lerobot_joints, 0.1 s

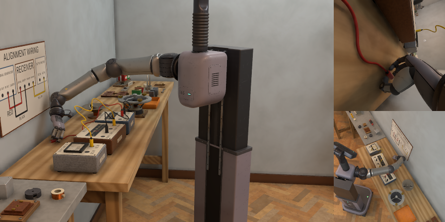R joints 85 65 59 53 162 59 43, 519 -415 860, 41 -3 -91, 8 100 0, 13, tips 14 22 91, 14 58 91, 6 37 62, -8 34 56. Torso joints 812. Base. Camera 1118 1075 1418, -62 -74 -26, -77 64 0
{"j1.pos": 85.2, "j2.pos": 65.0, "j3.pos": 59.0, "j4.pos": 52.7, "j5.pos": 161.8, "j6.pos": 59.0, "j7.pos": 42.7, "grip.pos": 16, "thumb_x.pos": 14.4, "thumb_y.pos": 21.9, "thumb_z.pos": 90.5, "index_x.pos": 14.2, "index_y.pos": 57.6, "index_z.pos": 91.4, "middle_x.pos": 5.7, "middle_y.pos": 36.5, "middle_z.pos": 62.1, "ring_x.pos": -8.3, "ring_y.pos": 34.0, "ring_z.pos": 55.5, "t1.pos": 811.6, "forward.pos": 0.0, "left.pos": 0.0, "turn_left.pos": 0.0}

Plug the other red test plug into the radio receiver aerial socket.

{"j1.pos": 84.4, "j2.pos": 64.6, "j3.pos": 59.6, "j4.pos": 52.1, "j5.pos": 161.8, "j6.pos": 59.0, "j7.pos": 42.5, "grip.pos": 12, "thumb_x.pos": 14.4, "thumb_y.pos": 25.9, "thumb_z.pos": 90.5, "index_x.pos": 14.2, "index_y.pos": 53.6, "index_z.pos": 91.4, "middle_x.pos": 5.7, "middle_y.pos": 35.8, "middle_z.pos": 61.6, "ring_x.pos": -8.3, "ring_y.pos": 34.0, "ring_z.pos": 55.0, "t1.pos": 812.3, "forward.pos": -0.2, "left.pos": 0.0, "turn_left.pos": 0.0}
